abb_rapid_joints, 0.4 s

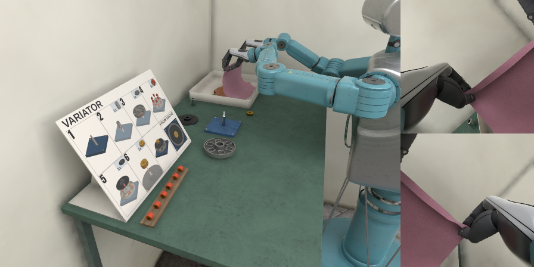R joints 78 18 -33 71 28 -47 15, 812 -159 162, 57 15 -81, 78 20 59, 0, tips 16 33 124, 18 46 124, 5 45 125. L joints 103 5 -84 70 13 -81 82, 763 37 163, 57 15 -81, -79 -20 -59, 0, tips 14 -36 124, 18 -47 125, 4 -44 124. Torso joints 159. Base. Camera -22 1084 565, 58 -64 -50, -74 -67 0
T_ROB_R: MoveAbsJ [78.2,17.8,-32.9,70.8,27.7,-47.3,14.7], vmax, fine, tool0;
T_ROB_R: g_MoveTo 0.0;
T_ROB_R: Set_thumb [15.8,32.9,123.7];
T_ROB_R: Set_index [17.9,46.1,123.9];
T_ROB_R: Set_middle [4.6,44.8,124.5];
T_ROB_L: MoveAbsJ [102.6,5.1,-83.9,69.7,13.1,-80.6,82.2], vmax, fine, tool0;
T_ROB_L: g_MoveTo 0.0;
T_ROB_L: Set_thumb [14.3,-35.7,123.6];
T_ROB_L: Set_index [18.4,-47.4,124.5];
T_ROB_L: Set_middle [4.0,-43.7,124.3];
Set_torso [159.4];
Set_base [0.0,0.0,0.0];

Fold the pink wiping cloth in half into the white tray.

T_ROB_R: MoveAbsJ [76.8,16.2,-33.2,66.0,26.5,-40.3,13.5], vmax, fine, tool0;
T_ROB_R: Set_thumb [16.9,46.4,119.3];
T_ROB_R: Set_index [19.3,36.5,119.9];
T_ROB_R: Set_middle [4.3,40.8,122.8];
T_ROB_L: MoveAbsJ [100.0,4.4,-85.4,66.0,9.2,-76.8,84.4], vmax, fine, tool0;
T_ROB_L: g_MoveTo 0.2;
T_ROB_L: Set_thumb [16.9,-49.1,119.2];
T_ROB_L: Set_index [20.1,-36.7,119.8];
T_ROB_L: Set_middle [4.5,-40.8,122.6];
